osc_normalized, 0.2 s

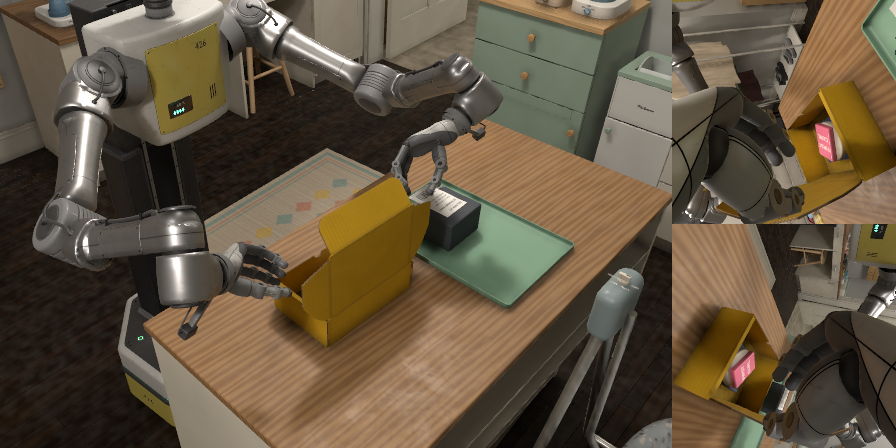R 697 -325 1039, 49 67 -57, -85 50 -14, 32, tips 15 27 134, 25 74 135, 6 75 135, -12 76 132. L 733 70 1039, 38 -73 -57, 92 36 14, 31, tips 15 -28 134, 25 -76 135, 7 -75 135, -11 -75 131. Base. Camera 1294 -911 1822, -49 62 -62, 79 62 -1

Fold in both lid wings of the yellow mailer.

[-0.001, 0.002, 0.001, 0.000, 0.000, 0.000, 0.38, 0.000, 0.000, 0.000, 0.000, 0.000, 0.000, 0.000, 0.000, 0.000, 0.000, 0.000, 0.000, 0.002, 0.006, -0.002, 0.000, 0.000, 0.000, 0.56, 0.002, -0.034, -0.006, -0.003, 0.021, 0.000, 0.000, 0.011, -0.002, 0.000, 0.000, 0.000, 0.000, 0.000, 0.000]
